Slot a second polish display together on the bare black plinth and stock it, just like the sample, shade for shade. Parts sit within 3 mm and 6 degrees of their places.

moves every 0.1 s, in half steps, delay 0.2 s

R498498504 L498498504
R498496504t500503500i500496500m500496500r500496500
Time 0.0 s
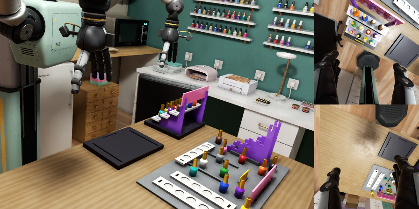C520 R469555433500600499524501597126t500425645i523574647m500574647r477574647e395476453 L523560557500600500475500403126t500576645i523426647m500426647r477426647e473479616

R498494502t500507500i500493500m500493500r500493500
R498492502t500510500i500491500m500491500r500491500
Rt500510500i500490500m500490500r500490500
Rt500509500i500490500m500490500r500490500
Rt500507499i500489499m500489499r500489499
Rt500506499i500489499m500489499r500489499
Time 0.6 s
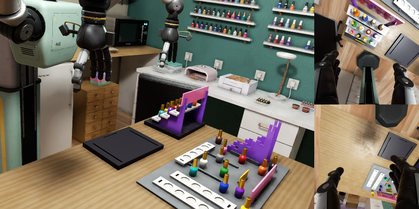C520 R469554433500600499524501597108t500436646i523562647m500562647r477562647e395475454 L523560558499600501475500403126t500576645i523426647m500426647r477426647e473479616

Rt500506500i500489500m500489500r500489500
R498498504t500507499i500490500m500490500r500490500
R497496506t500508499i500489500m500489500r500489500
R497496506t500509500i500489500m500489500r500489500
Rt500510500i500488500m500488500r500488500
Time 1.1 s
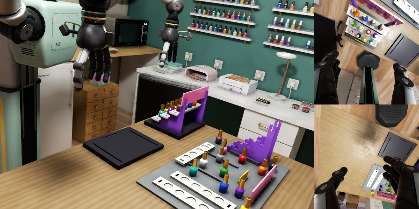C520 R469554433499600500524501597083t500445645i523545646m500545646r477545646e395475454 L523560558500600501475500403126t500576645i523426647m500426647r477426647e472479616

R498498504t500510500i500488500m500488500r500488500
Rt500510500i500488500m500488500r500488500
Rt500510500i500488500m500488500r500488500
Rt500510500i500488500m500488500r500488500
Rt500511500i500495500m500495500r500495500
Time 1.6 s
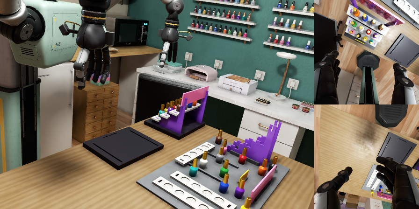C520 R469554434500600499524501597053t500458645i523528647m500528647r477528647e395475454 L523560558500600501475500403126t500576645i523426647m500426647r477426647e472479616

Rt500512500i500495500m500495500r500495500
Rt500512500
Rt500512500
Rt500504499i500497499m500497499r500497499
Rt500512496i500492498m500492498r500492498 B500499505
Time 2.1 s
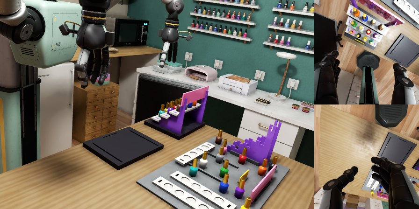C520 R469554434500600500524501597028t500473645i523519647m500519647r477519647e395475454 L523560558500600501475500403126t500576645i523426647m500426647r477426647e472479616

Rt500502500i500501500m500501500r500501500 B500497513
Rt500504499i500499500m500499500r500499500 B500494522
Rt500499502i500504501m500504501r500504501 B500492530
B501490538
B501488546
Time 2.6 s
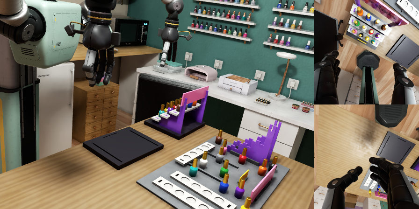C520 R475554437500600499519501598017t500481644i523516646m500516646r477516646e402475453 L523560563499600501480500402126t500576645i523426647m500426647r477426647e469479619

B501486553
B501485559
B501484565
B501483569
B502481575
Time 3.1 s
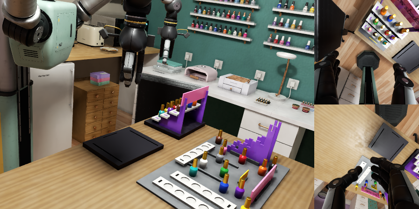C520 R499554451500600499500501600020t500480645i523518646m500518646r477518646e425475453 L522560584499600500500500400126t500576645i523426647m500426647r477426647e457479630

B502480576
B502479580
B502479582
B502479581
B502480581
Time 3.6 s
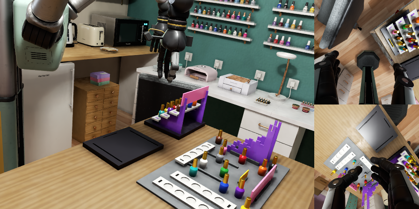C520 R529554481500600499471501596020t500480645i523518646m500518646r477518646e458475462 L512560615499600500529500404126t500576645i523426647m500426647r477426647e436479640

B502480580
B501480578
B501481574
B502482570
B502483564
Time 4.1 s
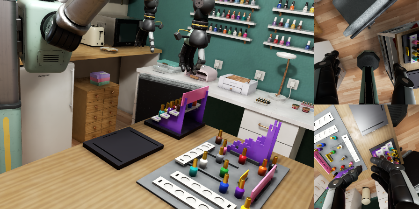C520 R549554520500600499443501582020t500480645i523518646m500518646r477518646e487475480 L492560643499600500556500417126t500576645i523426647m500426647r477426647e413479644

B501485560
B501487554
B500489545
R494496499 B500490538
B500492529
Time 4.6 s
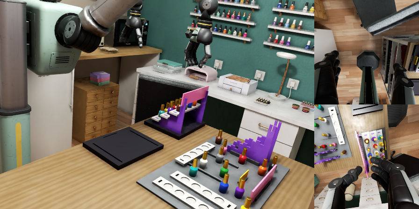C520 R556554552500600499426501567020t500480645i523518646m500518646r477518646e504475498 L473560659499600500573500432126t500576645i523426647m500426647r477426647e396479642

B501494522
B500497513
hold
hold
hold
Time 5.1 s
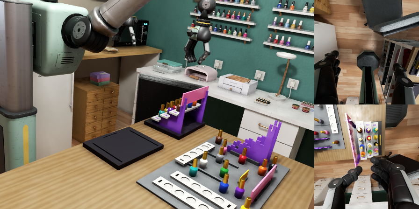C520 R556554564500600499421501561020t500480645i523518646m500518646r477518646e508475504 L465560664499600500579500439126t500576645i523426647m500426647r477426647e391479641

hold
hold
L498500500
hold
hold
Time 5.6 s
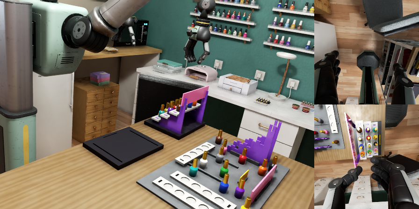C520 R556554564500600499421501561020t500480645i523518646m500518646r477518646e508475504 L464560664499600500579500439126t500576645i523426647m500426647r477426647e391479641

R498496498
R508488487502508498500
R521484474502518498500
R544496453504532497500e504506486
R564512437507542495500e509514475
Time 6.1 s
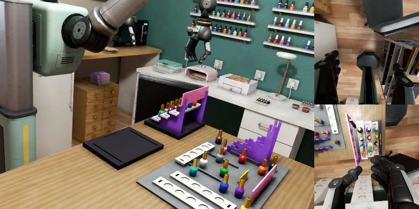C520 R559552561501600500425500566020t500480645i523518646m500518646r477518646e508475503 L464560664499600500579500439126t500576645i523426647m500426647r477426647e391479641

R575524426509548495500e518528466
R576532422507552493500
R575538424505552491500
R573540428505550491500e519530478
R571542428503550490500e518528486
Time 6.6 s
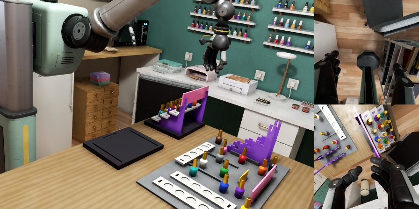C520 R580560542508600506461498592020t500480645i523518646m500518646r477518646e513483493 L465560663499600500579500439126t500576645i523426647m500426647r477426647e391479641

R571544428503552490500e524536489
R571546428503550488500
R573548428501550488500
R571550430499548490500
R571552430499548490500
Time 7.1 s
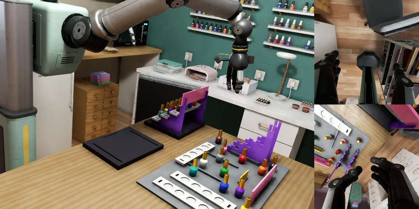C520 R601573523518598503508495600020t500480645i523518646m500518646r477518646e518493489 L465560664499600500579500439126t500576645i523426647m500426647r477426647e391479641

R569552432497548488500
R568554434497546488500
R564558439497542490500
R555558446497538492500
R539550462497526492500
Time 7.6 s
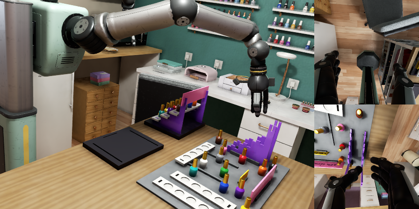C520 R621589504525596492549494587020t500480645i523518646m500518646r477518646e528507497 L465560664499600500579500439126t500576645i523426647m500426647r477426647e391479641

R520538480499514494500
R505518493
R498502498500502498500
hold
hold
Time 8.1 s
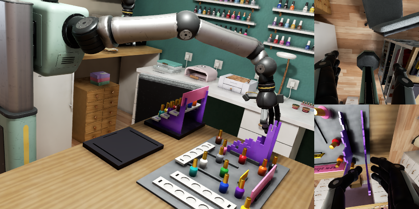C520 R628598498527595487561493579020t500480645i523518646m500518646r477518646e531515501 L465560664499600500579500439126t500576645i523426647m500426647r477426647e391479641

R496498502
hold
hold
R494496501
hold
hold
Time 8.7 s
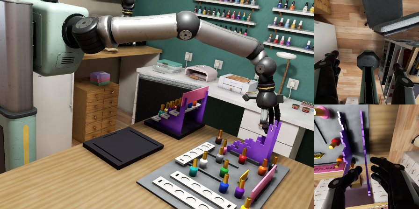C520 R628598499527595487561493579020t500480645i523518646m500518646r477518646e531515501 L465560664499600500579500439126t500576645i523426647m500426647r477426647e391479641

hold
R496510502
R494524501
R494538501
R494546499502500498500
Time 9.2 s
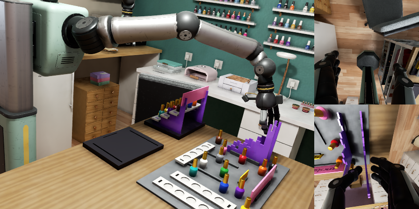C520 R627601499527595487561493579020t500480645i523518646m500518646r477518646e531516501 L465560664499600500579500439126t500576645i523426647m500426647r477426647e391479641

R496540498
R496528498
R496512502
hold
hold
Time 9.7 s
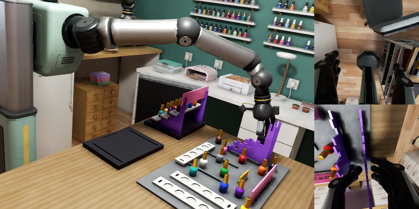C520 R627610499528595488561492579020t500480645i523518646m500518646r477518646e532521500 L465560664499600500579500439126t500576645i523426647m500426647r477426647e391479641

hold
hold
hold
R494496497
hold
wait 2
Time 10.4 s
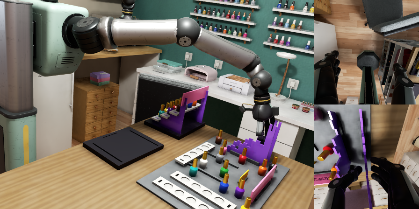C520 R627610499528595488561492579020t500480645i523518646m500518646r477518646e532521500 L465560664499600500579500439126t500576645i523426647m500426647r477426647e391479641

Rt500504500i500497500m500497500r500497500
Rt500506500i500496500m500496500r500496500
R496496500i500495500m500495500r500495500
Rt500506500i500495500m500495500r500495500
Rt500506500i500495500m500495500r500495500
Rt500506500i500495500m500495500r500495500
Rt500506500i500495500m500495500r500495500
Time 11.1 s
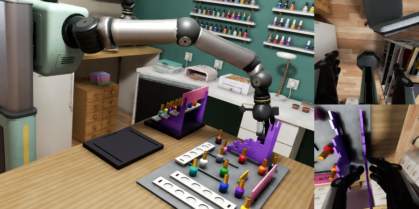C520 R627610499528595488561492579008t500487645i523512646m500512646r477512646e532521500 L465560664499600500579500439126t500576645i523426647m500426647r477426647e391479641

Rt500501500i500495500m500495500r500495500
Rt500507497i500497499m500497499r500497499
Rt500519490i500492496m500492496r500491496
Rt500530481i500486493m500486493r500486493
Rt500531479i500484492m500484492r500484492
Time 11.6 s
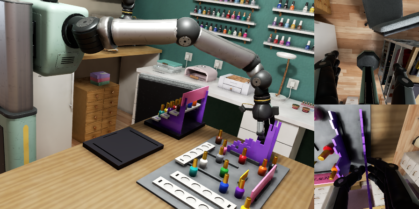C520 R627610499528595488561492579001t500490646i523508647m500508647r477509647e532521500 L464560664499600500579500439126t500576645i523426647m500426647r477426647e391479641

Rt500531480i500483492m500483492r500483492
hold
hold
R496474500
R494448499
R486418498
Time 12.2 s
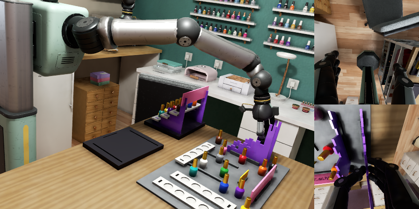C520 R627610499528595488561492579000t500492644i523508646m500508646r477508647e532520500 L465560664499600500579500439126t500576645i523426647m500426647r477426647e391479641

R476400497
R457410493500500502500
R437432488
R429452486e467476426
R427466485e467492424
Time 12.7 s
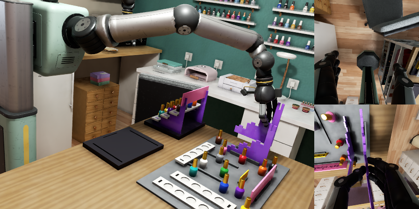C520 R621589498528595488560492579000t500492644i523508646m500508646r477508647e526506490 L464560664499600500579500439126t500576645i523426647m500426647r477426647e391479641

R425478487502500502500e466488433
R425484489e460476445
R417486488500500502500e453464452
R409490485500500504500e445454457
R402496480e441460455
